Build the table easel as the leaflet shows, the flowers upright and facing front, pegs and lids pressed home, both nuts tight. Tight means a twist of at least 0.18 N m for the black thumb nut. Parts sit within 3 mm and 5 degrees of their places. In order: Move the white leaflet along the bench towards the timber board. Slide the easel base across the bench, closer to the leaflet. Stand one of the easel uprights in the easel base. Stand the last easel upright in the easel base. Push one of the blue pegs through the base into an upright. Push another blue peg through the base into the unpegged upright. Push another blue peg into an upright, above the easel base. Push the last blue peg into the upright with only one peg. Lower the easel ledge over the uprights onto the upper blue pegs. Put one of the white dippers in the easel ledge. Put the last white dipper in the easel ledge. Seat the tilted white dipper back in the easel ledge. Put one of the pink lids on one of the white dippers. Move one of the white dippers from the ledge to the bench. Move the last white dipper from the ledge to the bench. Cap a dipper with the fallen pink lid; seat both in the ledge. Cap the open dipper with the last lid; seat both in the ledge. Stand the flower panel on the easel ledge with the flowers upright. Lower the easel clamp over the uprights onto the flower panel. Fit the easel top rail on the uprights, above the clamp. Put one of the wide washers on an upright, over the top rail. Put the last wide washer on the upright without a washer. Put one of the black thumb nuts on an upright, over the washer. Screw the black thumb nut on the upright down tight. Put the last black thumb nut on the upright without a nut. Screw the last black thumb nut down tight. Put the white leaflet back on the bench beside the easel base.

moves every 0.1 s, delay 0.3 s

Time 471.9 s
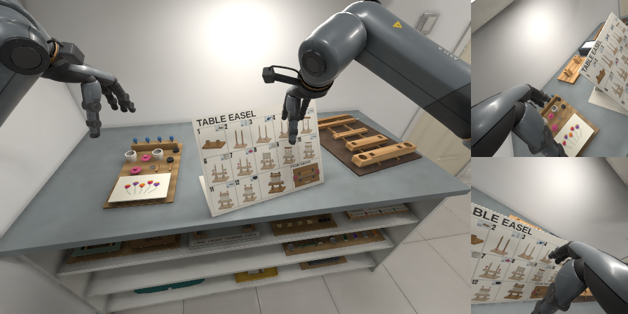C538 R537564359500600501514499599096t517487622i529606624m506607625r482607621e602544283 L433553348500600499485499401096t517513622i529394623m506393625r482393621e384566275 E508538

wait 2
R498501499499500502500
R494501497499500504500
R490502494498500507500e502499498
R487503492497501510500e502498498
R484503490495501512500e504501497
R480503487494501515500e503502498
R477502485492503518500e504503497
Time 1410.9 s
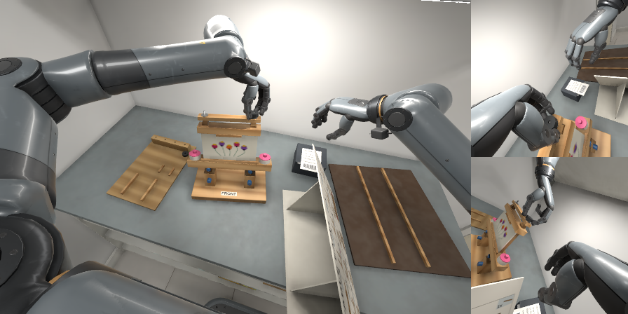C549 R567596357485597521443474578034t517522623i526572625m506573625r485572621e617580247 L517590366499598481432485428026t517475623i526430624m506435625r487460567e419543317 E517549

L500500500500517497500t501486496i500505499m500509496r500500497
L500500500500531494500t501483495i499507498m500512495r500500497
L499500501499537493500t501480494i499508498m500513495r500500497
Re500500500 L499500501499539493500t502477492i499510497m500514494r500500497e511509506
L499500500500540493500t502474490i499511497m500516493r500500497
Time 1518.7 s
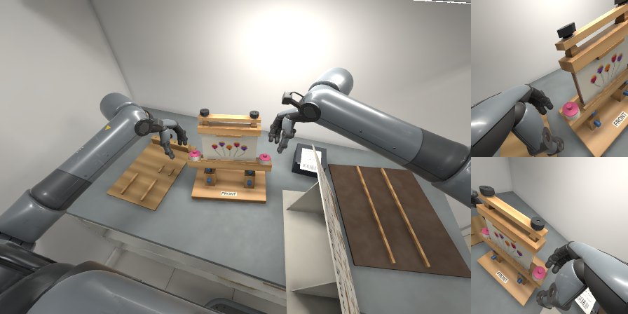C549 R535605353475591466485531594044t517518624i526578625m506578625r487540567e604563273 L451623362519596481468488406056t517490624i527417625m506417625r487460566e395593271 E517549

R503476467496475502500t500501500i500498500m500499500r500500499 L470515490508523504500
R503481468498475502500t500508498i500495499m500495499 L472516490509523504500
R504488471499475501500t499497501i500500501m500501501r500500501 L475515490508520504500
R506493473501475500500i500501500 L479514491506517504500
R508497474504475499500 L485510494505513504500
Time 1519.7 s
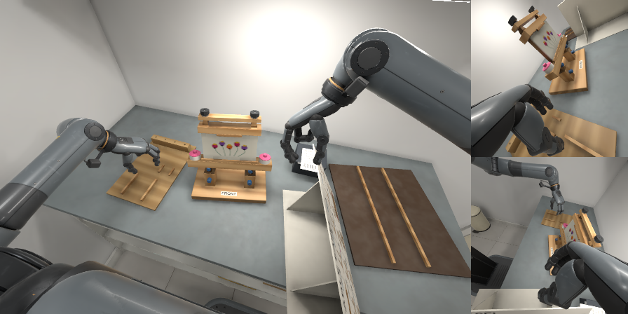C549 R542585320517589457418537543036t516520624i526573624m506573625r487540567e612555267 L424635354500600500416500446056t517490624i527417625m506417625r487460566e388589256 E517549

R508518466510482494500
R506517469509485494500
R504513477506489495500
R502508486504494497500
R500504494502497499500
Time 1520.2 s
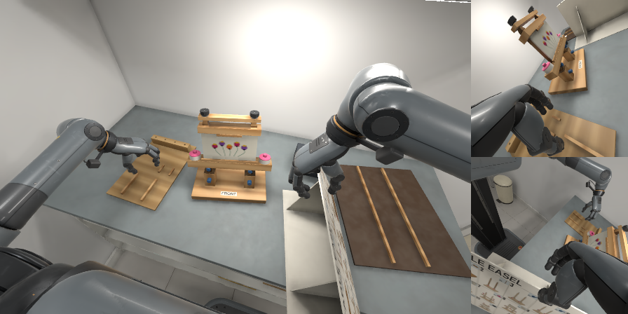C549 R548594303539591486410541517037t516520624i526573624m506573625r487540567e620555255 L424636354500600500416500446056t517490624i527417625m506417625r487460566e388589257 E517549

hold
hold
hold
Rt500497500i500505501m500502500r500500501
Rt500487501i501515502m500510501r500499513
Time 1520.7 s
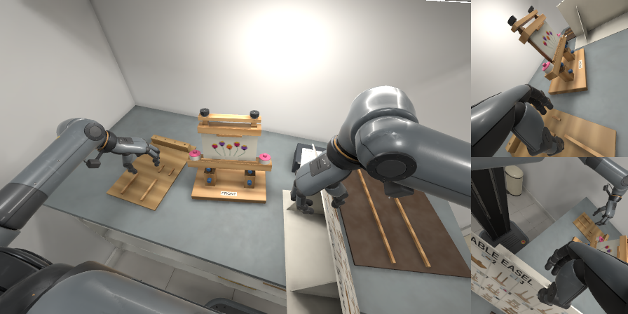C549 R549598298543590495411544511037t516520624i526573624m506573625r487540567e622556250 L424636354500600500416500446056t517490624i527417625m506417625r487460566e388589256 E517549

Rt500475500i502526501m500522502r500508537
Rt501472498i502525498m500528500r497544552
Rt501479497i502517497m500523499r495561540
Rm500513498r496552516
Rr498527501
Rr499513498
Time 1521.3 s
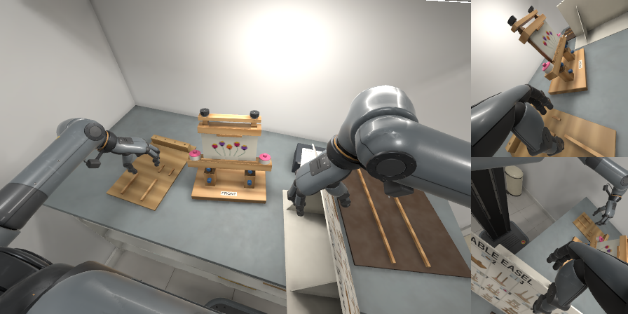C549 R549597298543590495411544512082t517498624i528598626m506594627r487549606e622556250 L424636354500600500416500446056t517490624i527417625m506417625r487460566e388589256 E517549

Rt500502501i499494502m500498500r500500499
Rt500507502i499489502m500492500r501492499
R501500500t500511502i499489501m500488500r501490499
Rt500513501i499490500m500488500r501490499
Ri499492499m500488500r501489500
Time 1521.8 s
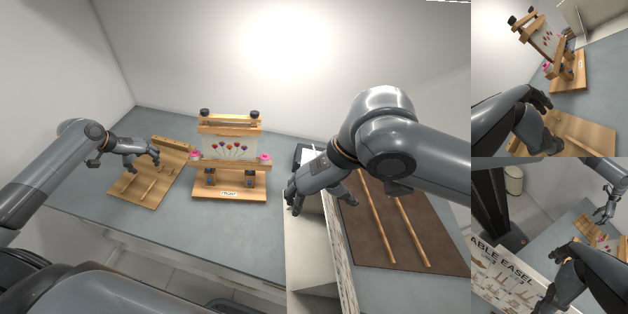C549 R549597298543590495411543512096t517488622i529605624m506606625r482604622e622556250 L424636354500600500416500446056t517490624i527417625m506417625r487460566e388589256 E517549

Ri499491500m500488500r501488500
Ri499490500m500488500r501488500
Rt499503498i499489500m500488500r501488500
Rt499508499i499490499m500489500r500495500
Rt500510500i500495500m500495500r500495500
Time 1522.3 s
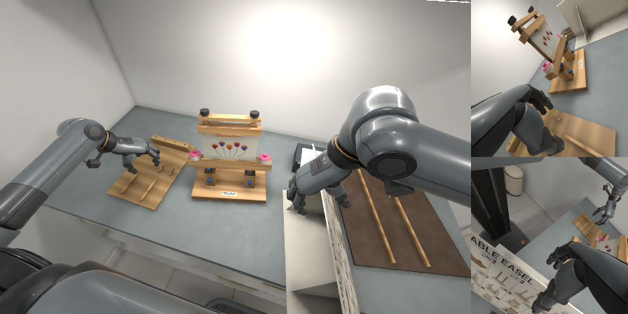C549 R549597298543590495411543512068t517504626i527587625m506588625r484586621e622556250 L424636354500600500416500446056t517490624i527417625m506417625r487460566e388589256 E517549

Rt500511500i500496500m500496500
Rt500501500i500499500m500499500
Rt500511499i499492499m500495499
Rt500502500i500499500m500499500
Rt500505500
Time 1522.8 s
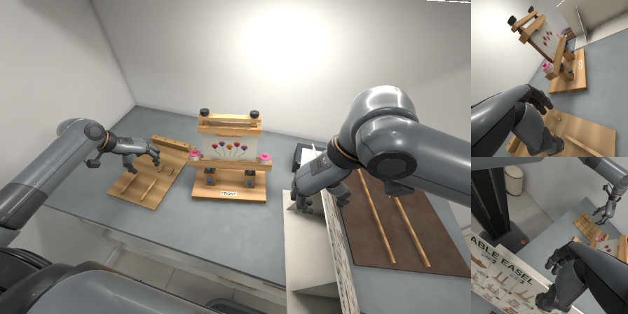C549 R549597298543590495411544512045t517513624i526575625m506575625r485574621e622556250 L424636354500600500416500446056t517490624i527417625m506417625r487460566e388589256 E517549

hold
Rt500502500m500501500
R501501500
R502501501
R502501501
R502502501
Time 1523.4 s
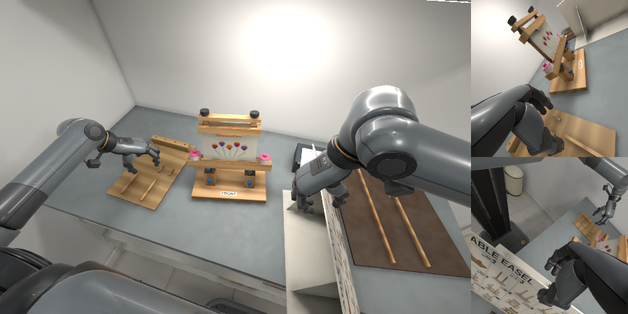C549 R549597298543590495411543512037t517520624i526573625m506573625r485574621e622556250 L424636354500600500416500446056t517490624i527417625m506417625r487460566e388589256 E517549

R502502501
R503502501
R503502501
R502502500
R502502500
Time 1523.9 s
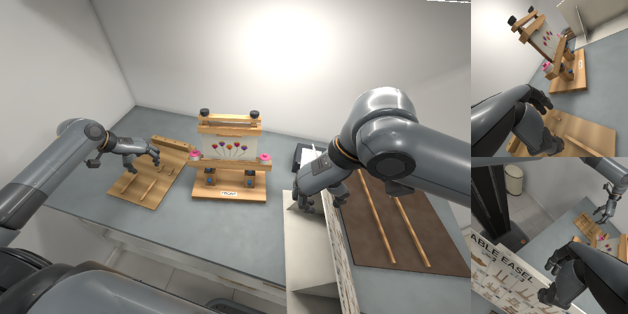C549 R550598299543590495411543512036t517520624i526573625m506573625r485574621e622556250 L424636354500600500416500446056t517490624i527417625m506417625r487460566e388589256 E517549

R503503500
R503504500499501500500
R503504500
R503505500
R503506500
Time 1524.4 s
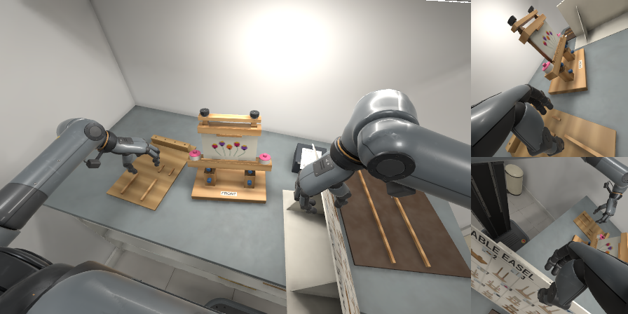C549 R551600299543590495411544512036t517520624i526573625m506573625r485574621e623556248 L424636354500600500416500446056t517490624i527417625m506417625r487460566e388589256 E517549

R503506499
R503506499
R503506499
R502506500
R502505500
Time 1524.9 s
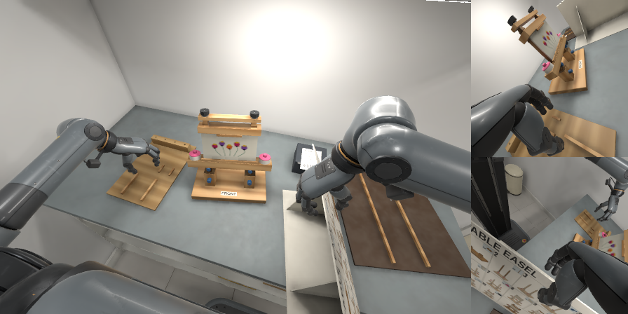C549 R553603299543590493411544512036t517520624i526573625m506573625r485574621e623557247 L424636354500600500416500446056t517490624i527417625m506417625r487460566e388589256 E517549

R502504500
R502503499
R501502499
hold
hold
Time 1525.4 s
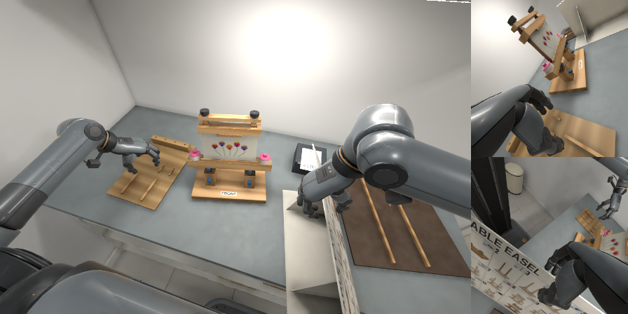C549 R554606299543590493411544512036t517520624i526573625m506573625r485574621e624558246 L424636354500600500416500446056t517490624i527417625m506417625r487460566e388589256 E517549

R500500500t500503500i500497500m500497500r500497500
Rt500505500i499495500m500495500r500495500
Rt500505500i499495500m500495500
Rt500504500i499494500m500495500r500495500
Rt500504500i499494500m500495500r500495500
Rt500504500i499494500m500495500r500495500
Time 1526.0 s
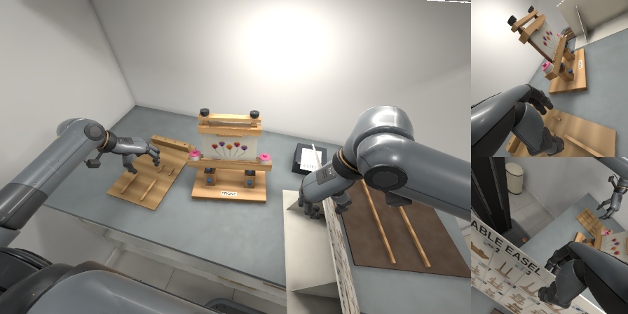C549 R555606299543590493411544512030t517524624i526569625m506569625r485570621e624558245 L424636354500600500416500446056t517490624i527417625m506417625r487460566e388589256 E517549

Rt500504500i499494500m500495500r500495500
Rt500504500i499494500m500495500r500495500
Rt500504500i499494500m500495500r500495500
Rt500505500i499494500m500495500r500495500
Rt500505500i500497500m500495500r500495500
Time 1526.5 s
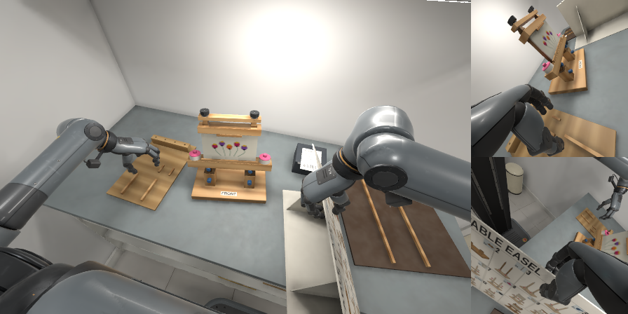C549 R555606299543590493411544512016t517529624i525561625m506562625r486563621e624558245 L424636354500600500416500446056t517490624i527417625m506417625r487460566e388589256 E517549

Rt500505500i500499499m500495500r500495500
Rt500505500m500494500r500495500
Rt500505500m500499500r500496500
Rt500501499i500499500m500499499r500496500
Rt502518492i499490496m500494496r500497499
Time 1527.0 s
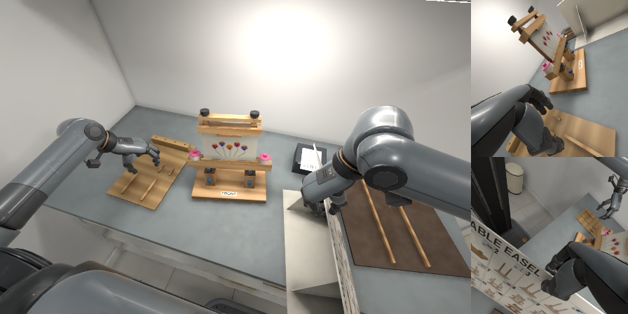C549 R555606299543590493411544512003t517536624i524555625m506555625r487555621e624558245 L424636354500600500416500446056t517490624i527417625m506417625r487460566e388589256 E517549

Rt505534482i498480491m500488494r501493497
Rt507544472i498475486m500485491r501491496
Rt507542473m500485492
hold
R500498500
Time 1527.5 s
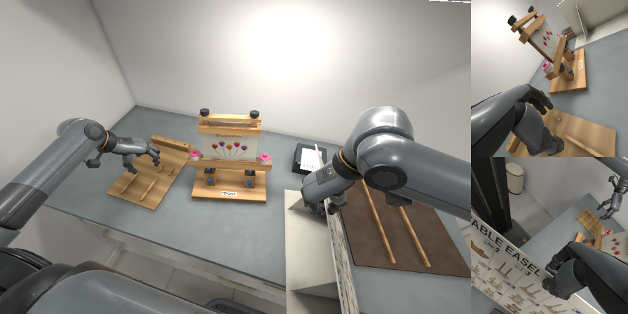C549 R555606299543590493411544512000t517540623i524553624m506553624r487553621e624558245 L424636354500600500416500446056t517490624i527417625m506417625r487460566e387589256 E517549

R500496500t508541474
R500492500
R500488500
R500484500
R500481500
R500480500
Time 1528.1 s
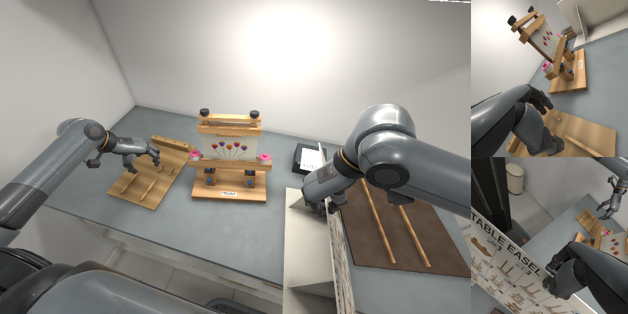C549 R555605299543590493411543512000t517540622i524553624m506553624r487552621e624558245 L424636354500600500416500446056t517490624i527417625m506417625r487460566e387589256 E517549

R500483500500500499500
R500487500
R499492500
R499496500
hold
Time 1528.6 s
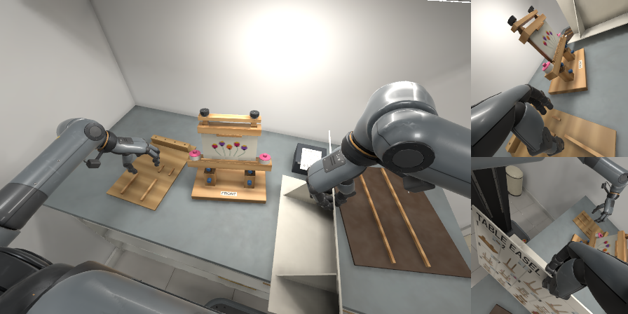C549 R555596299543590494411544512000t517540623i524553624m506552624r487550621e624554246 L424636354500600500416500446056t517490624i527417625m506417625r487460566e388589256 E517549

hold
R500499500
R499498501500501500500
R498497502500502500500
R497496503500503499500
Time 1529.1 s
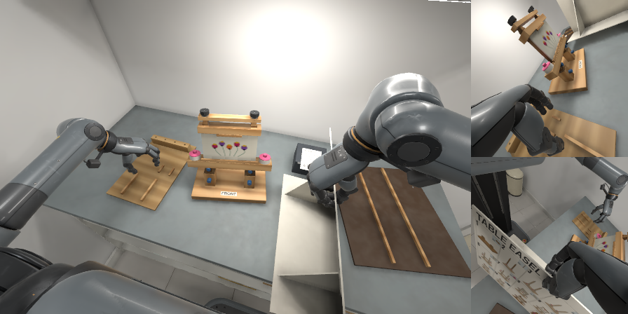C549 R555594299543590494411544512000t517540623i524553624m506552624r487550621e624553247 L424636354500600500416500446056t517490624i527417625m506417625r487460566e388589256 E517549

R497496504500504499500
R496495504500505500500
R494495504500506500500
R492495505501507500500
R489496506501508499500
